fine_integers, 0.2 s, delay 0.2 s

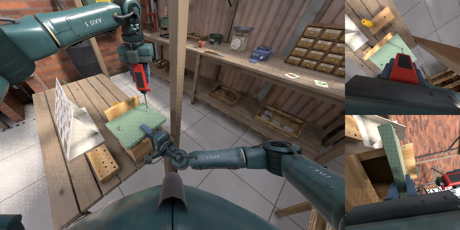R 458 124 210, 68 73 0, -1 1 100, 18. L 564 123 392, 0 -1 -100, -8 -100 1, 42. Base. Head 0 44. Camera 110 0 631, 72 0 -69, 0 -100 0
45807,12388,21030,6874,17874,17703,1775,56388,12252,39230,31256,-1288,15,4179,0,0,0,3,7684

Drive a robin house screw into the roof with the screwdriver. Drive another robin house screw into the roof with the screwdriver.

45877,12435,20973,6826,17969,17576,24,56497,12250,39031,31291,-1316,-74,3185,18,-14,1,-4,7684
